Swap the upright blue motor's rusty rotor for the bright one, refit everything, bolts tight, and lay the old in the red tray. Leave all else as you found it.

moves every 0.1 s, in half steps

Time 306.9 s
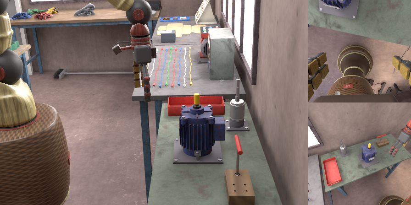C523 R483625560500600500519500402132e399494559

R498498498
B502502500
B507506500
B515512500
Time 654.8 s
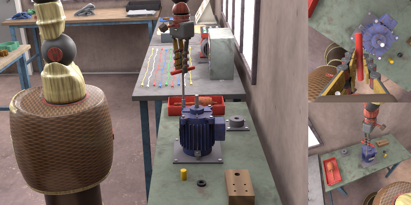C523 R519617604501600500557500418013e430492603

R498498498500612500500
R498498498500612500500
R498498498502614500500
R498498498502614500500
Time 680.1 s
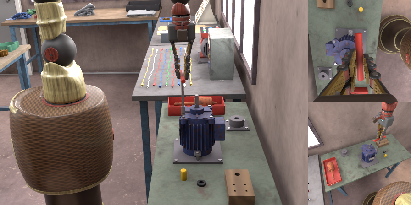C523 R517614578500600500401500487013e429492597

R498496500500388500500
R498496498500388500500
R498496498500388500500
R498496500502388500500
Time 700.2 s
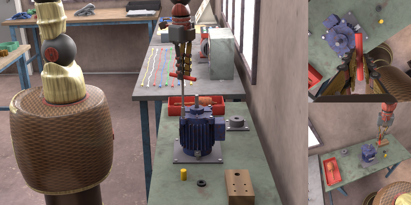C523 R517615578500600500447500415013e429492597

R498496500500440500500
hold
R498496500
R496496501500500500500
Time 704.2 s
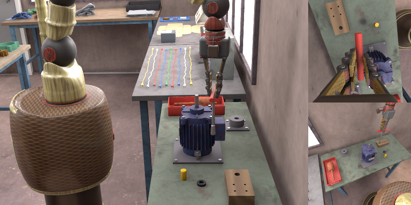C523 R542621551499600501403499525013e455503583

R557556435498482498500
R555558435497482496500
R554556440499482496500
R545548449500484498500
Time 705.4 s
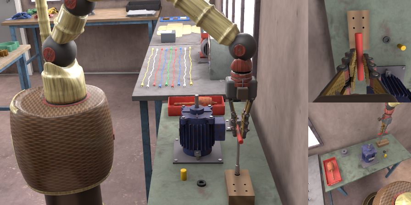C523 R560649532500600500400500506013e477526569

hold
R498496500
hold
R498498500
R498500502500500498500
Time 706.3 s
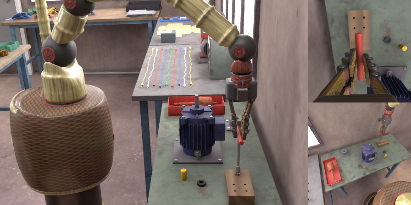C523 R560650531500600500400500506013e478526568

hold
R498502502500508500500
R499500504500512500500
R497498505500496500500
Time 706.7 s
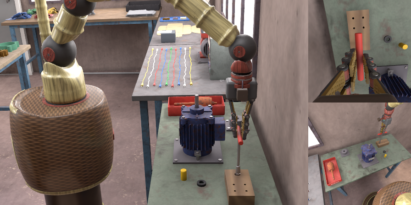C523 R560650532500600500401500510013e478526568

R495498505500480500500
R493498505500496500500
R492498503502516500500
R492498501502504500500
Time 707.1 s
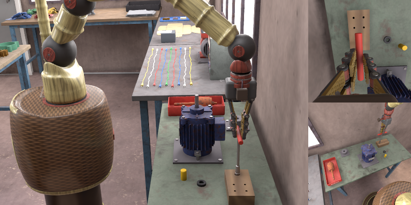C523 R560650532500600499400500507013e477526569

R495498497500484500500
R498494498500496500500
R500494500500516500500
R500494500500504500500
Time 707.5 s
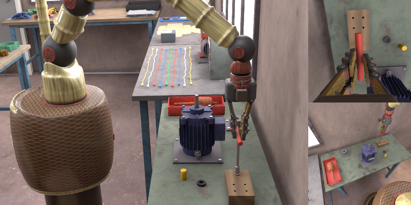C523 R559651531500600500400500509013e477526568

R500494502500484500500
R500494502500496500500
R501496504498518500500
R497496505498512498500
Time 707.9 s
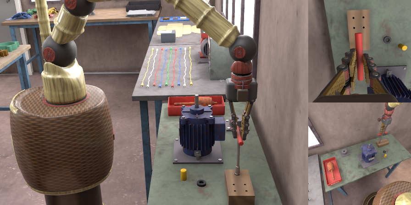C523 R560651532500600500400500509013e478527568

R496498503500494498500
R496498501
R496500501
hold
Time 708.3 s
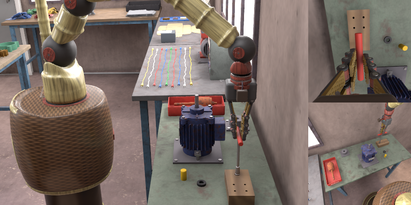C523 R560652532500600500400500507013e478527568

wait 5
R498496502
hold
hold
hold
R496508503
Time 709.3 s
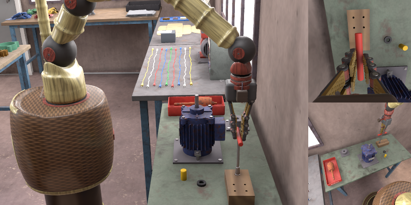C523 R560652532500600500400500507013e478527568

R496520503
R496528503
R498524502
R496520503
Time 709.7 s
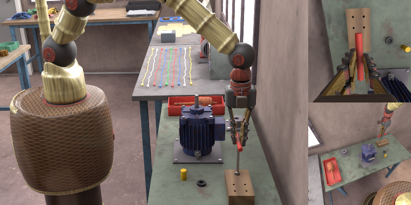C523 R560657532500600500400500507013e479529568

R496512503
hold
R498496500
hold
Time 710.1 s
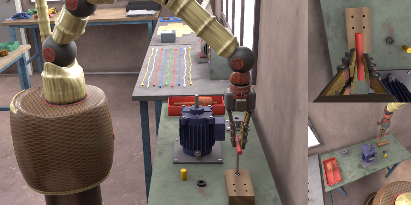C523 R559659532500600500400500507013e480530567

hold
R498498502500500500519
hold
hold
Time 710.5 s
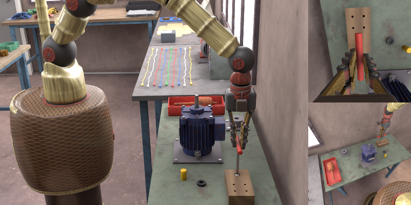C523 R560659532500600500400500507013e480530567

hold
hold
hold
hold
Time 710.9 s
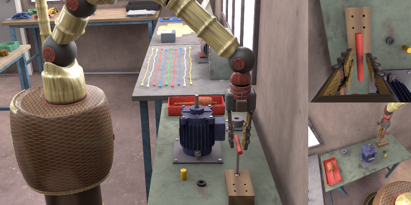C523 R560660532500600500400500507032e480531567

hold
hold
hold
hold
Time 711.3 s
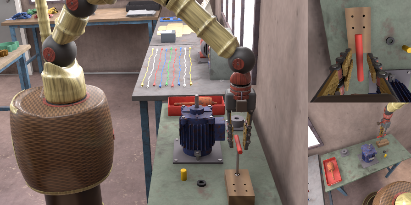C523 R560660532500600500400500507033e480531567

R498474500500488500500
R496452501500474500500
R494438501500466498500
R484444504500464500511
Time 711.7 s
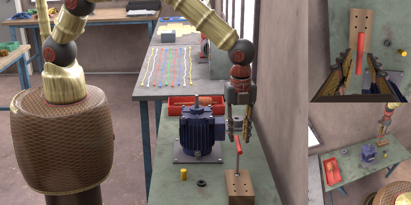C523 R560654532500600500400500494033e477526568

R474458504500464500500
R462476503500464500500
R446494504500464500500
R436502505500462500500
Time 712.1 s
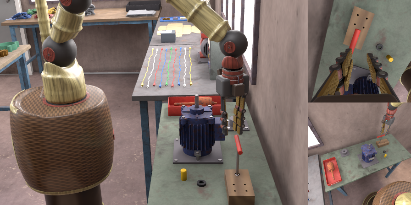C523 R552647532501600500406501465034e471520570

R432506506500462500500
R432508506500464500500
R434510505500464502500
R438512505498464502500
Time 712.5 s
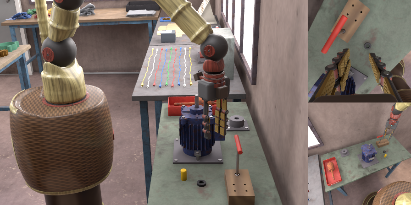C523 R540649533501600501417501444044e464515571

R448522505498464500500
R460532504500462500500
R476546503500462502500
R490554501500464500500
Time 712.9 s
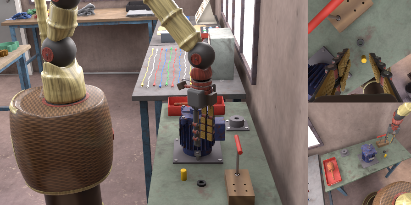C523 R530657534500600500439500421044e462516570

R494562503500464500500
R496562503500464500500
R498562502500462500500
R496562503500462498500
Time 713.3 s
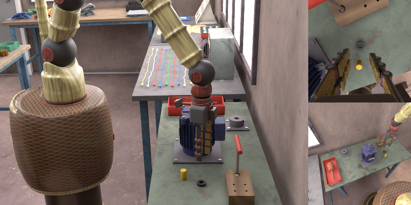C523 R530671534500600501462500407044e468523567

R496562503500464498500
R498560500500466498500
R498552500500468500500
R496540503498474500500
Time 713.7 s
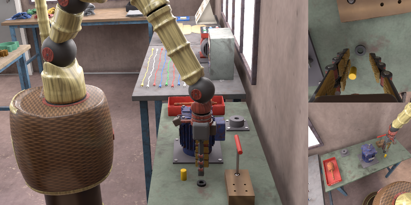C523 R530684534499600501487501401044e474532563

R498520502498486498500
hold
hold
hold
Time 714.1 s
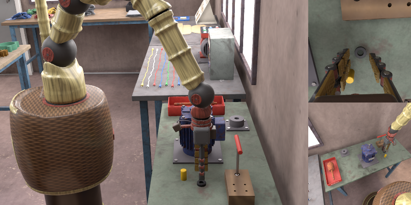C523 R530687534500600500493500400044e475533563

hold
R498516498
R498534498
R496538499
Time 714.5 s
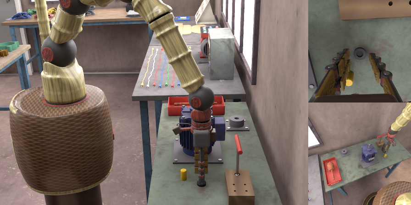C523 R529691533500600500493500400044e476536562

R498528500
R498514502
hold
hold
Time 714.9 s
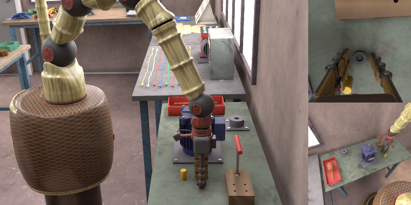C523 R530696533500600500493500400044e478539561

R496494501500500500460
R498496500500500500460
R498496500500500500460
hold
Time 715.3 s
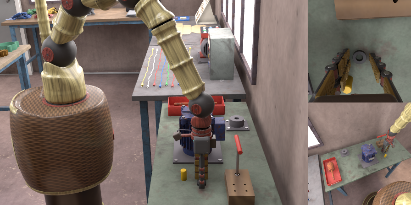C523 R529696533500600500493500400044e478539561

R498496502
R498496502500500498460
hold
R498496500500500500500
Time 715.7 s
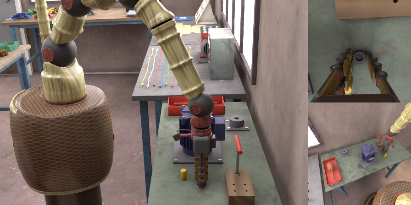C523 R529695533501600500493500400031e478539561

hold
hold
hold
hold
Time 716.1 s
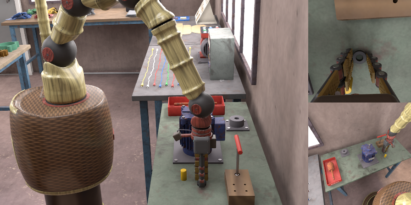C523 R530695533500600500493500400030e478539561

R496474503
R496446503
R499416506
R498402514
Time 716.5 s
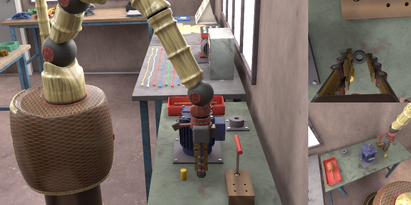C523 R529683534501600500493500400030e474532563

R500394528
R500396542
R499398553
R500400557
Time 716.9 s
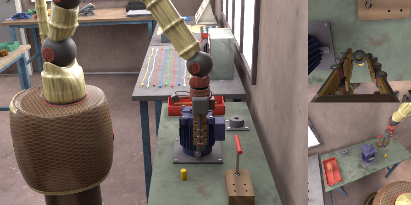C523 R530662543501600499493499400030e465518572

R500402559
R499406567
R501414577
R500424585
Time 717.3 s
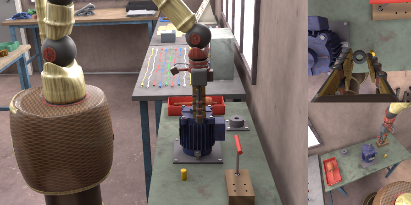C523 R530644557501600499493499400030e456507583

R501432589
R501436591
R500448585
R499462579
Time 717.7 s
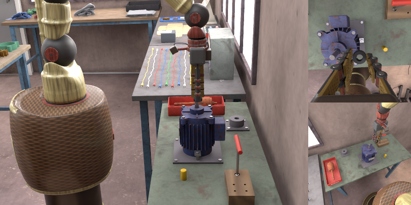C523 R530633574501600499493499400030e448501592

R499478577
R501490575
R500502559
R499504538
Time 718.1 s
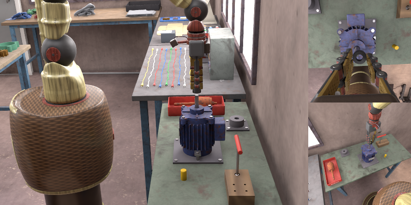C523 R531631589500600500493500400030e447499598

R499502518
hold
hold
hold
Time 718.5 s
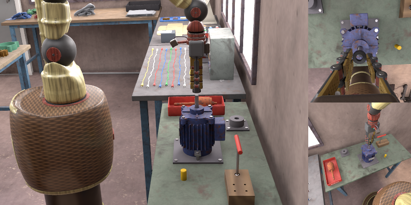C523 R531631591500600500493500400030e447499598

hold
R498498500
hold
hold
R498498498
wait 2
R498498500
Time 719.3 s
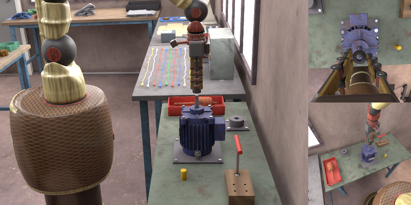C523 R531632591500600500493500400030e447500598

R498502500
R498510498
R498516498
R496518499
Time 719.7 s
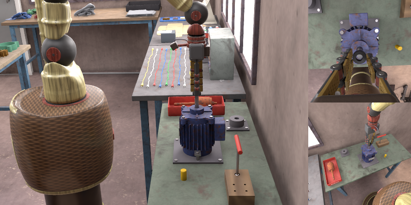C523 R531635591500600500493500400030e448500598

R498522498
R498532498
R498542500
R498544500
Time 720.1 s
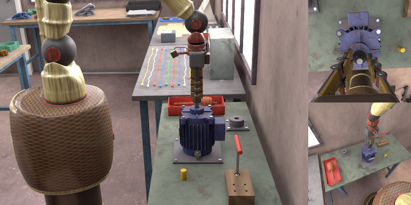C523 R531641590500600500493500400030e452503598

R496538501
R498524500
R498512500
hold
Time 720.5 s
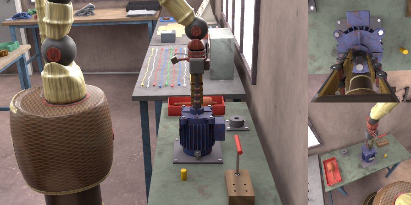C523 R531647590500600500493500400030e455505597

hold
R498504500500500500514
hold
hold
hold
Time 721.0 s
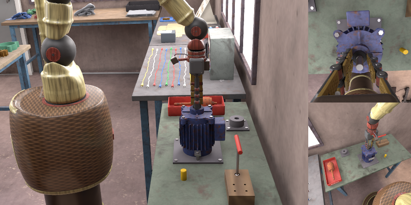C523 R531648590500600500493500400034e456506597

hold
hold
hold
hold
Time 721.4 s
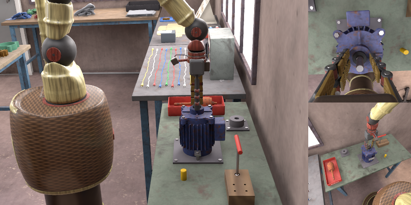C523 R531648591500600500493500400044e456506597

R496496499
hold
hold
hold
R498474500
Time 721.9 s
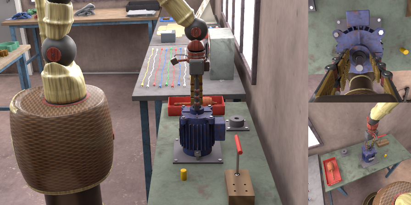C523 R531648590500600500493500400044e456506597

R498450500
R500428500
R498420498500500500490
R497426492
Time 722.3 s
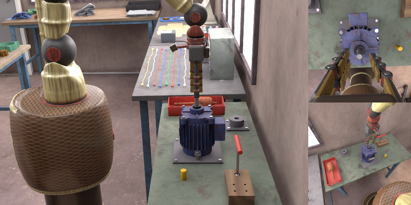C523 R531633590501600500493500400044e449501598

R493442483
R487472466
R482498448
R476522431
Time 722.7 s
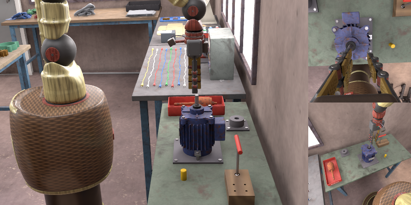C523 R528629584500600500493500400034e444498596

R472534419
R470546415
R468554416
R470560419
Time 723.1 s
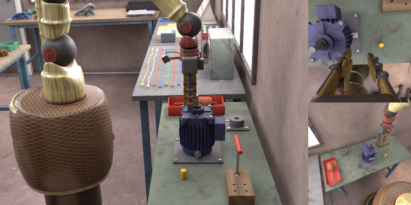C523 R522640564500600501493501400034e447501589

R471564423
R474572431
R477580441
R481590454
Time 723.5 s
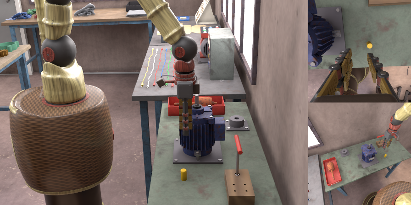C523 R518654551500600501493501400034e453508579

R485594466
R486594472
R488584475
R491564481
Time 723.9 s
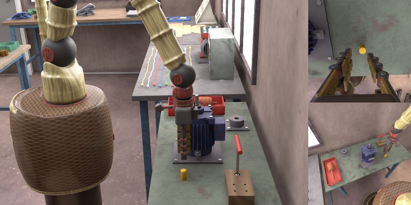C523 R515676543500600501493501400034e462519571

R492544487
R495520495
hold
R498496502
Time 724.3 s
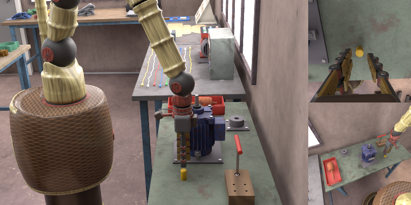C523 R515680542500600500493500400034e465523569

hold
R498500500
R498514500
R498530500
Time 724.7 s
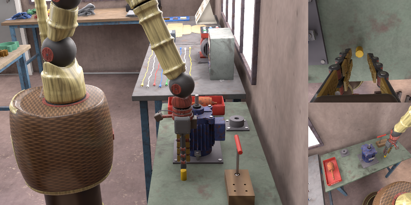C523 R515681542500600500493500400034e466524568

R496542503
R498544502
R496538503
R496526501
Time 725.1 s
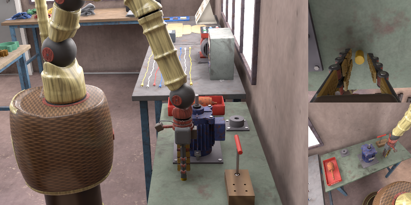C523 R515692542500600500493500400034e470530566

R496510501
hold
hold
R498496502500500500466
hold
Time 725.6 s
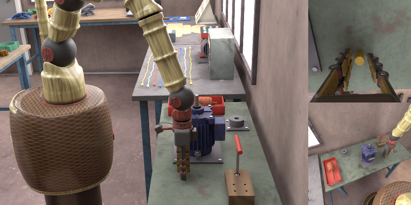C523 R514693542500600500493500400034e471531565

hold
hold
hold
hold
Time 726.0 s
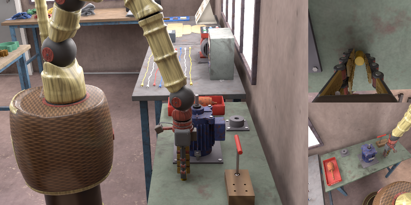C523 R515693542500600500493500400020e471531565

hold
hold
hold
hold
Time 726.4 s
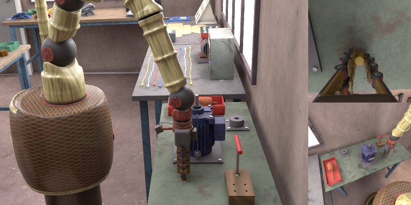C523 R515693542500600500493500400019e471531565

hold
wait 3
R498470502
R500442502
R501412508
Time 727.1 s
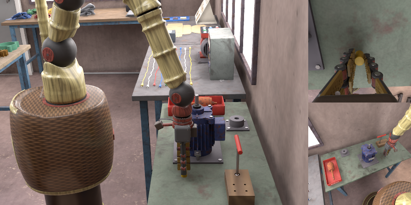C523 R515687542500600500493500400019e468527567

R501398518
R506388527
R511388535
R512390541
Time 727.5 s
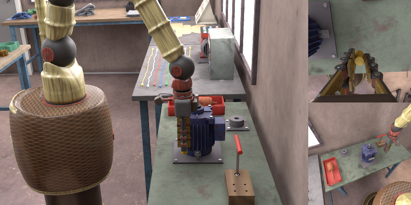C523 R516668546501600500493500400019e458513575

R515392546
R516400558
R520408570
R524420581
